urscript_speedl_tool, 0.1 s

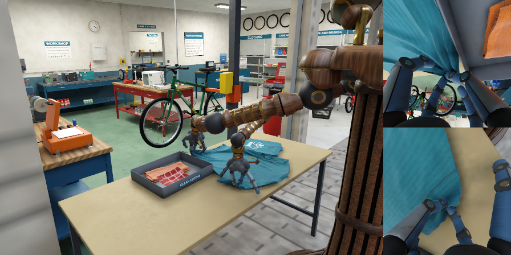R 255 769 1346, 5 100 4, -75 6 -66, 0, tips 0 -10 180, 134 0 167, 0 10 181, -135 0 166. L -3 687 1717, -9 87 48, -42 41 -81, 0, tips 0 8 179, 55 0 179, 0 -12 179, -54 0 179. Base. Camera 789, -1 29 96, 100 3 0

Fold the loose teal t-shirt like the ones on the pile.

speedl(in_tool([-0.002, -0.001, -0.049, -0.11, -0.05, 0.00]), a=5) # right
rq_move(255) # right
set_thumb([0.000, 0.000, 0.000]) # right
set_index([-0.027, 0.000, 0.019]) # right
set_middle([0.000, 0.000, 0.000]) # right
set_ring([0.023, 0.000, 0.018]) # right
speedl(in_tool([-0.023, -0.008, 0.010, -0.02, -0.03, -0.08]), a=5) # left
rq_move(254) # left
set_thumb([0.000, 0.000, 0.000]) # left
set_index([0.000, 0.000, 0.000]) # left
set_middle([0.000, 0.000, 0.000]) # left
set_ring([0.000, 0.000, 0.000]) # left
set_base([0.000, 0.000, 0.00])
